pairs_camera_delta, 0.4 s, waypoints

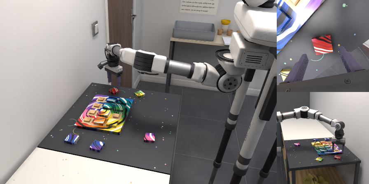R -150 -57 1386, -2 85 53, -73 -37 57, 70. Base. Camera 749, 3 -85 -52

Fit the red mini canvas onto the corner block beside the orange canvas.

position x=-3 y=+42 z=+24 rotation rx=+0.0 ry=+0.4 rz=+0.3 | base forward=+0 left=+0 turn_left=+0.0
